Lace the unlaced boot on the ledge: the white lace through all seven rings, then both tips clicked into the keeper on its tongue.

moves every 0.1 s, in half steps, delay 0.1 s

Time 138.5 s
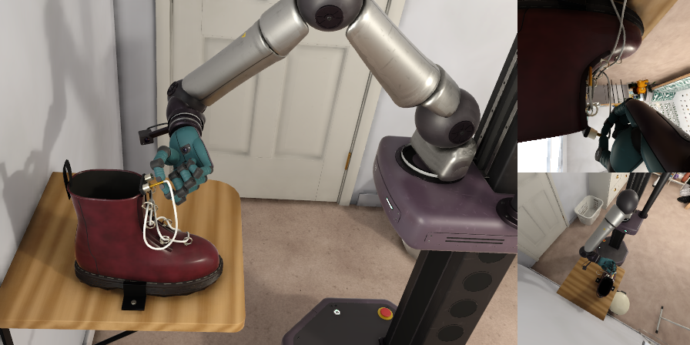C537 R476629408469471409555573458000t517537606i519552608m506543568r490541561l479541555e535558441

Rt500496500m500500502r500500502
Rm500500502r500501502l500499501
Rm500500504
Rl500499501
hold
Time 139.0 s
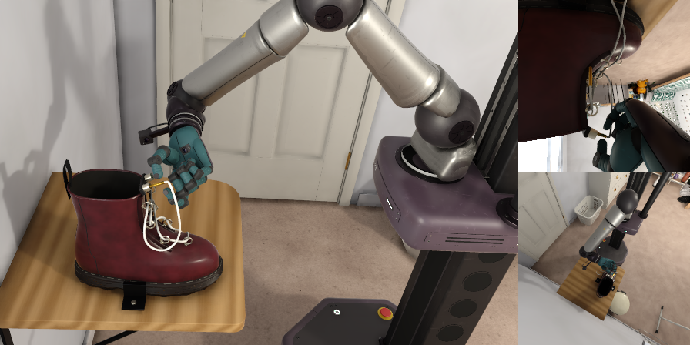C537 R476629408469471409555573458007t517531606i518563608m506543572r490540566l479540558e535558441

Rl500500501
Rl500500501
R502498504
R507504518
R514510535500500498500e494502524
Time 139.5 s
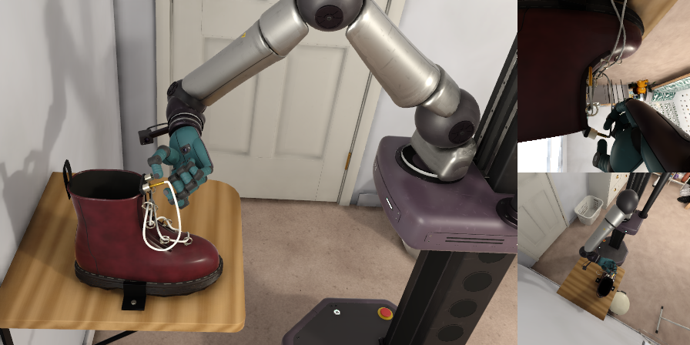C537 R476629408469471409555573458007t517531606i518563608m506543574r490540566l478539560e535558441

R519516553503496484500e491502547
R522518563506492466500e488502567
R523520569510486445500e485508583
R523522571516480431500e482518591
R516524563515480429500e480528588
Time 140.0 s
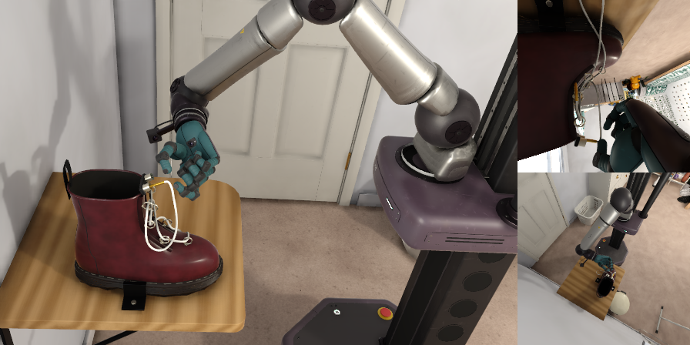C537 R478632416468476408563567461007t517531606i518563608m506543574r490540566l478539560e533558450

R507524550514482437500e477536580
R494526528512484445500e474544564
R481526513511486453500e471554550
R472528502509488457500e466562538
R468530498509488459500e466570534
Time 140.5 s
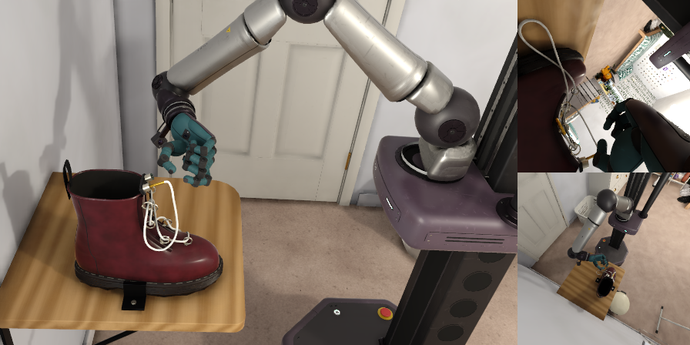C537 R479638426476500403592533477007t517531606i518563608m506543574r490540566l478539560e529565465

R468530494507488459500e466576530
R466530494507490459500e466584528
R468528494507490459500e470588526
R470526496508490461500e473588522
R478520499506494472500e481568515
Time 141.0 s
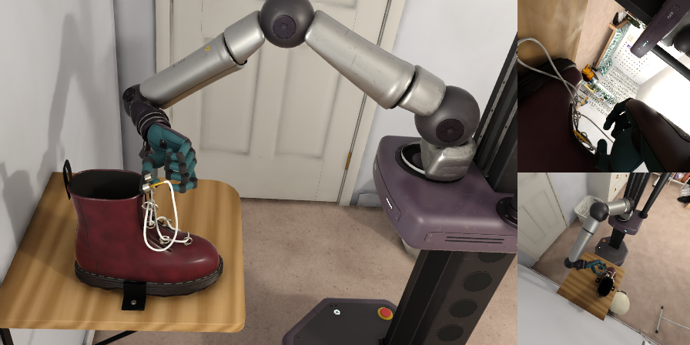C537 R473645425485511402599507486007t517531606i518563608m506543574r490540566l478539560e522580471

hold
hold
hold
hold
hold
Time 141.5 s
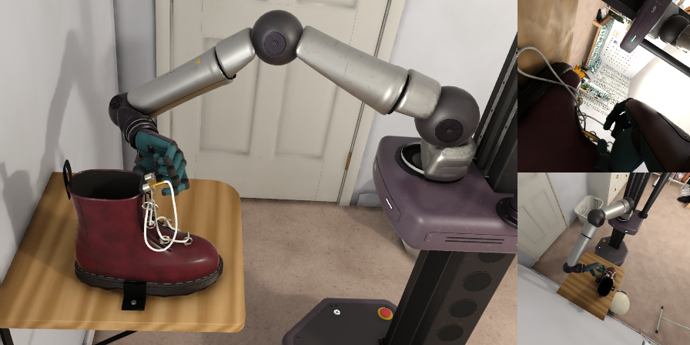C537 R470648425490515402599494489007t517531606i518563608m506543574r490540566l478539560e520588473

hold
hold
R504498498
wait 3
R502500500
hold
hold
R499504486504498498500t500501500i500499500e498510500
R496508472506498496500t500502499i500498499m500500498r500500497l501500498e498514500
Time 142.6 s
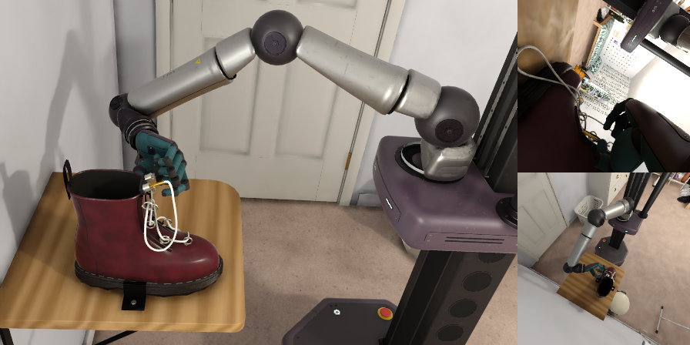C537 R470648424490515402599494489007t517531606i518563608m506543574r490540566l478539560e520588473

R496508466506500496500t500501500i500499500m499500500r500500499l501500500e494514496
R496506468504500496500t500503499i500497499m500500498r500500498l500500498e495512492
R499504478t500503499m500500497r500500497l500500497
Rt500504499i500497499
Rt500498501i500501501m500500502r500500502l500500502
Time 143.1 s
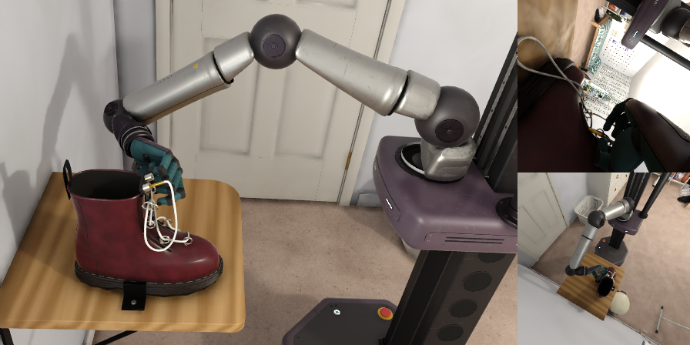C537 R469649419491518402599492489003t517534605i518561607m506543572r490540564l479539557e519590472

Rm500500502r500500502l501499503
R502498500m500500502r500500502
Rt500497501m500500502r500500502l500500501
Rt500498501
Rr500500501
Rt500503501i500496500
R502498498i500495500
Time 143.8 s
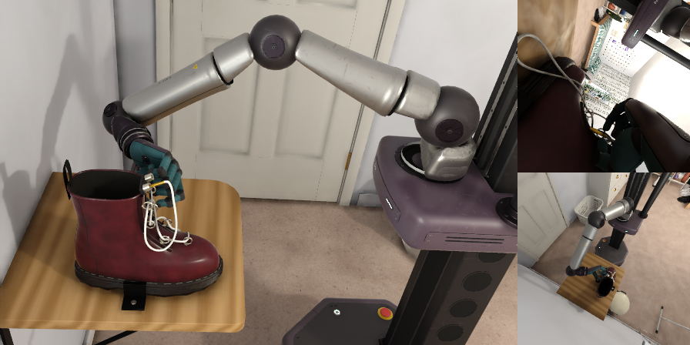C537 R469650419491518402599492489005t518532606i518561608m506543574r490540566l478539559e519590472

Rt500504500
R504498496500502500500t500503500i501495500
Ri501495500
R502498498
Rt500496500i500496500
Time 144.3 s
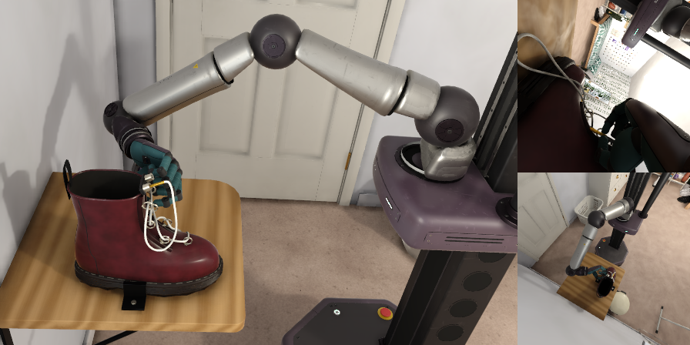C537 R469649419490518402599492489000t518537606i519555607m506543574r490540566l478539559e519589472

Rt500500499i500498499m500500499
Rt500503498i500497498m500500497r500500497l501500498
hold
Rt500504499m500500497r500500497l501500497
Ri500497499m500500497r500500497
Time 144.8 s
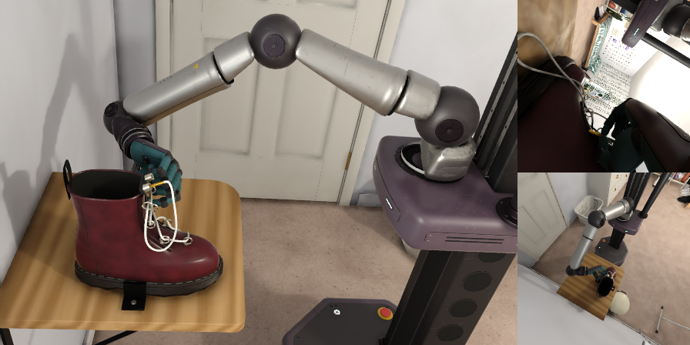C537 R469649418490518402599492488000t518537605i519552607m506543572r490540564l479539558e519589472

R504496502500500502500m500500497r500500497l501500497
R509488517500502506500m500500497r500500497
R518474535503504516500t500504499m500500497r500500497l500500498
R537444550506512536500
R558414554510520557500i501496498m500500497r500501498l500501498
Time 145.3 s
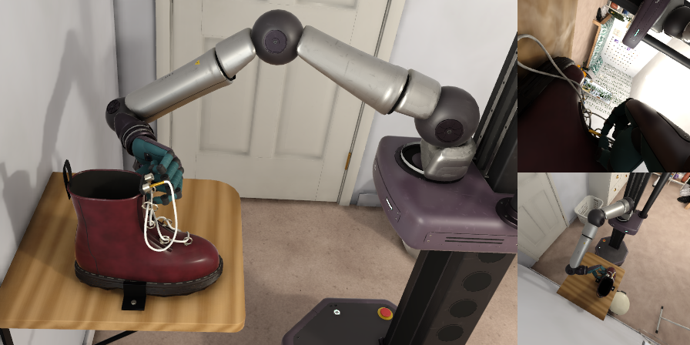C537 R470649419489518402599494488000t518537605i519552607m507543568r490540560l479539555e520586473

R576392557511526573500
R586384559511530579500
R590382558507530578500m500501498r499501499l500501499
R590382558505528574500
R588382556500524568500
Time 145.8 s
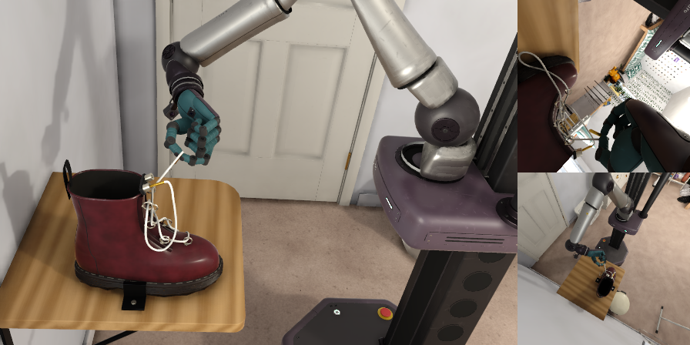C537 R482628432464513408587540471000t517538606i520552608m507544564r490541558l479540552e544550478

R586380557498518562500t501504498r500502499l500501499
R584380557494514557500
R582382555493508553500
R573400539492502555500
R555428518490496557500
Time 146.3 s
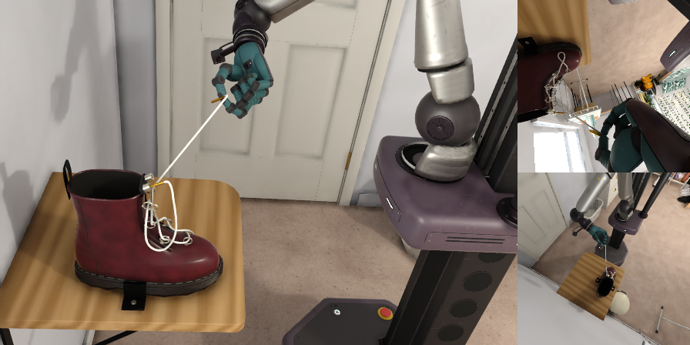C537 R498604443450492414558571460000t518538606i520552608m507544563r490543557l478542551e574530474

R521488481488492555500
R484546445489490551500
R457590421491488547500e411542550
R446608407493486547500t500503499
R442614406493484549500t500504499m500500501l500500501
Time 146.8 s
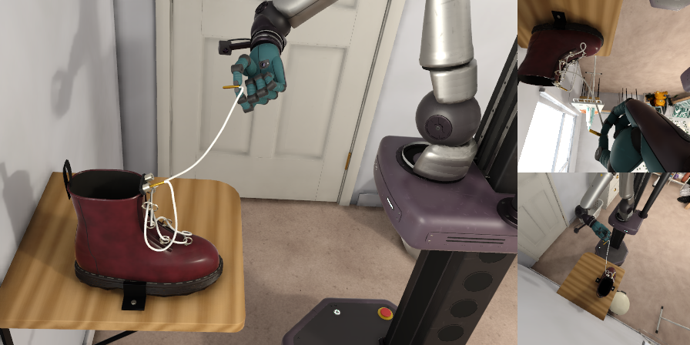C537 R501601439461470413531584456000t518538606i520551608m507544563r490543557l478542551e575530475

R442614404495484550500
R444610407495484550500
R446602415497486548500
R450584435498490536500
R453564455500494524500
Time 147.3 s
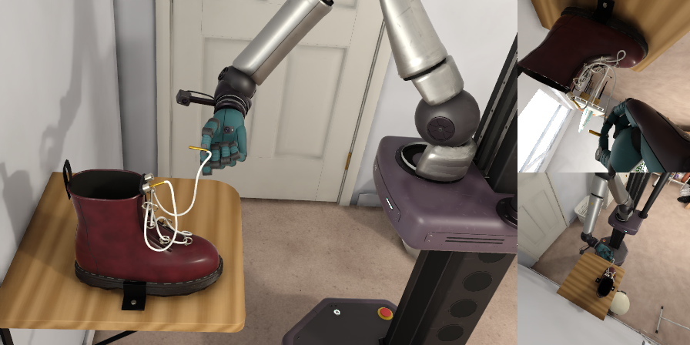C537 R491623421484456412507589454000t517538606i520552608m507544564r490543557l478542552e550547483

R454546475501498514500
R459534487
R470520496t501503498i500497498m500500501r500499501l501499501
R484510499t501502499m500500502r500499502
Rm500500503r500499502l501499502
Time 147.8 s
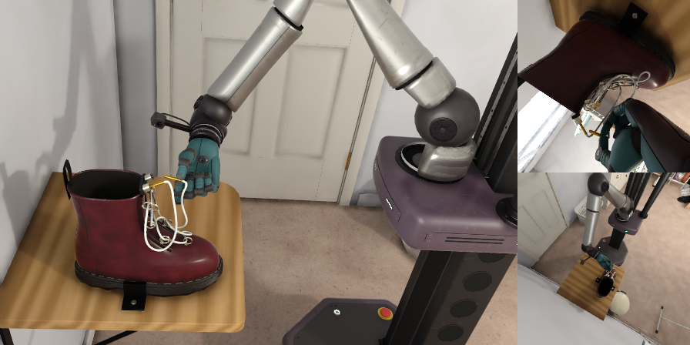C537 R482632415491454411498589454000t517538606i519552608m507544564r490543557l478542552e539558484

R500500500r500499502
hold
hold
R498490500502502472500
R496480500504504444500
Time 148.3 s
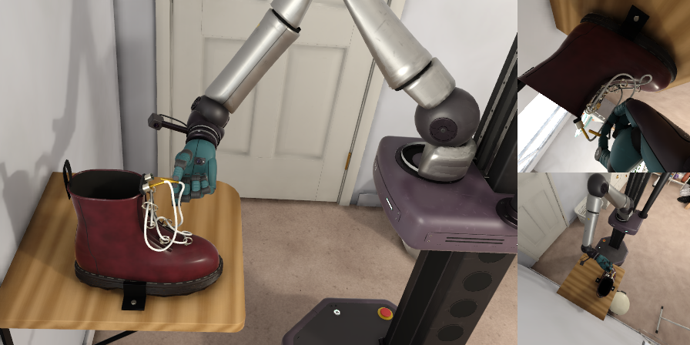C537 R481633415491455411498589455000t518537606i519552608m507544567r490541560l479541554e538558484

R494472500505504422500
R494468498506506413500
R492470499507506419500
R490476499505504429500
R492484501503502452500
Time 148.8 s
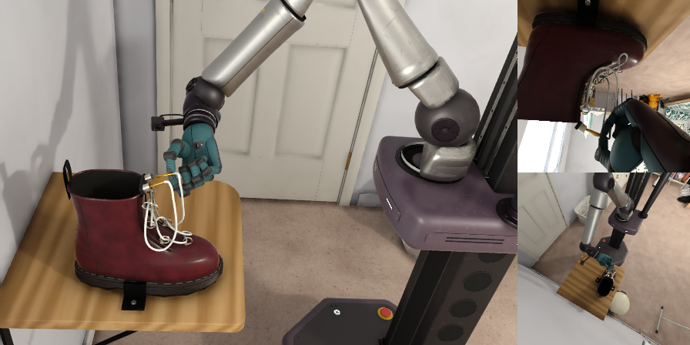C537 R478629415468469411541581457000t518537606i519552608m507544567r490541560l479541554e542552478

hold
hold
hold
R502498500
hold
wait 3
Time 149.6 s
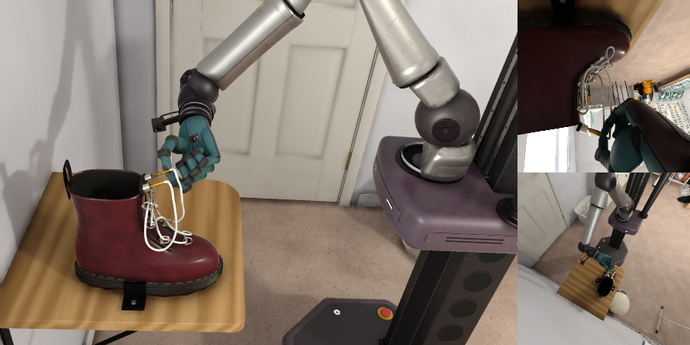C537 R477627414463476410553573458000t518537606i519552608m507544567r490541560l479541554e542551476

R500500502
R498500500
R496502500
R496502500
R496502500
R496502500
R494502500
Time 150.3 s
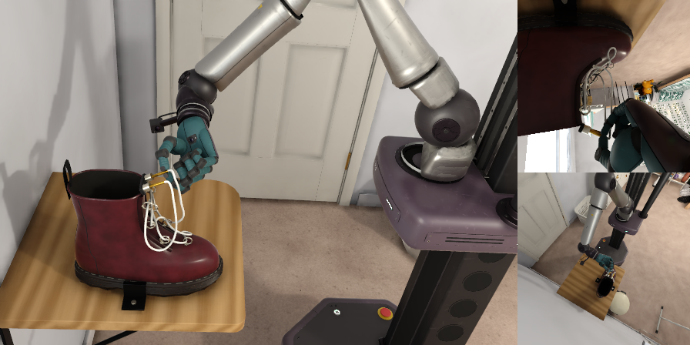C537 R476628414463476410553573458000t518537606i519552608m507544567r490541560l479541554e541552476

R494504500
hold
hold
hold
hold
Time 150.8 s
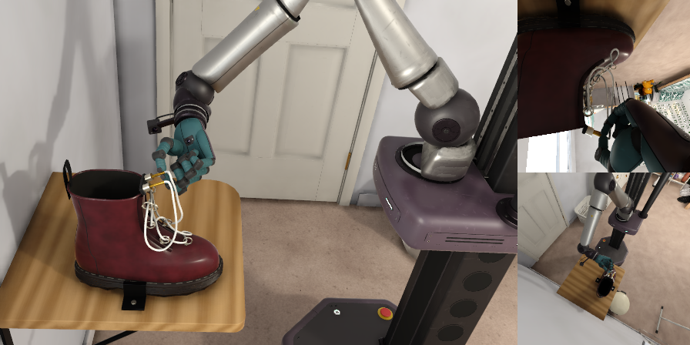C537 R475629414463476410553573458000t518537606i519552608m507544567r490541560l479541554e540553476

hold
Rt500502499i500499499m500500502r500500501l500500501
Rt500498500i500504500m500499503r500500502l500500502
Rt500494502i499509500m500499504r500498503l500500503
Rt500493501i499510500m500499504r500498504l500500503
Rt500495500
